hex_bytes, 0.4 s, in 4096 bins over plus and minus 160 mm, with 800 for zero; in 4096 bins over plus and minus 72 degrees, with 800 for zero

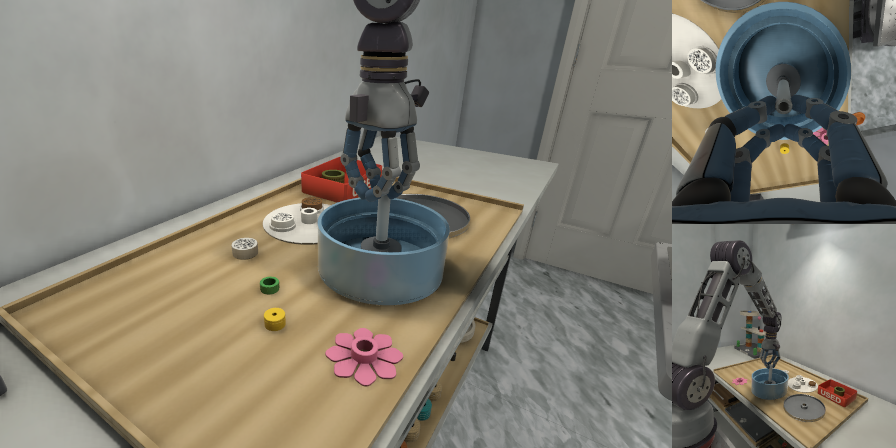R 62 208 541, 1 100 0, 68 -1 -73, 11, tips 18 -14 146, 18 14 147, -18 6 144, -18 -6 144. Base. Camera 362, 1 44 90, 100 -1 0

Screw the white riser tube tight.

8307738097FB7F8C62FFF8008008008007EE7F2800800800800800800800800800
